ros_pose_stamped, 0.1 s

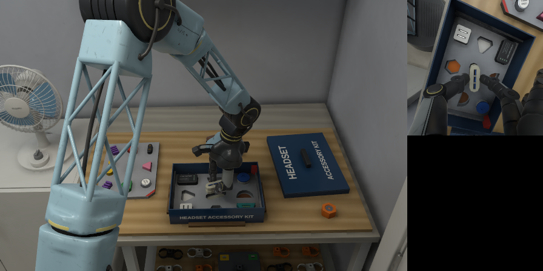R 518 -347 88, 6 21 -97, 99 8 8, 19, tips 0 -23 177, 30 126 156, 0 19 179, -30 123 158. Base. Camera -302 -151 943, 77 -15 -63, -22 -98 -3
pose: {position: {x: 0.5184, y: -0.3475, z: 0.0881}, orientation: {x: -0.671, y: -0.733, z: -0.101, w: 0.049}}
gripper: {position: 0.0189}
thumb: {thumb_x: 0.0000, thumb_y: -0.0233, thumb_z: 0.1766}
index: {index_x: 0.0303, index_y: 0.1262, index_z: 0.1556}
middle: {middle_x: 0.0000, middle_y: 0.0189, middle_z: 0.1791}
ring: {ring_x: -0.0303, ring_y: 0.1232, ring_z: 0.1583}
base: {forward: 0.0000, left: 0.0000, turn_left: 0.000}

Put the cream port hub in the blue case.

pose: {position: {x: 0.5180, y: -0.3484, z: 0.0709}, orientation: {x: -0.673, y: -0.731, z: -0.104, w: 0.046}}
gripper: {position: 0.0040}
thumb: {thumb_x: 0.0000, thumb_y: -0.0152, thumb_z: 0.1743}
index: {index_x: 0.0303, index_y: 0.1260, index_z: 0.1558}
middle: {middle_x: 0.0000, middle_y: 0.0067, middle_z: 0.1750}
ring: {ring_x: -0.0303, ring_y: 0.1265, ring_z: 0.1550}
base: {forward: 0.0001, left: 0.0000, turn_left: 0.000}
